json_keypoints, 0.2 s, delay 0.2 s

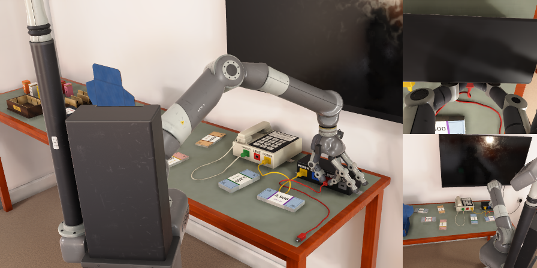R 490 -535 48, -1 -3 -100, -60 -80 3, 9, tips 0 -17 175, 30 127 155, 0 15 177, -30 126 155. Base. Camera -1084 -354 905, 91 15 -40, 14 -99 -5
{"arm": {"points": [491.5, -532.4, 167.5, 499.2, -523.8, 47.2, 481.5, -547.1, 47.9], "thumb": [0.0, -17.1, 174.7], "index": [30.3, 126.6, 155.2], "middle": [0.0, 15.5, 177.4], "ring": [-30.3, 125.8, 155.2]}, "base": [0.0, 0.0, 0.000]}

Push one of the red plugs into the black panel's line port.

{"arm": {"points": [491.4, -531.1, 167.2, 502.6, -519.0, 46.7, 479.0, -550.3, 47.8], "thumb": [0.0, -24.2, 174.9], "index": [30.3, 126.9, 155.3], "middle": [0.0, 22.3, 177.5], "ring": [-30.3, 125.9, 155.1]}}
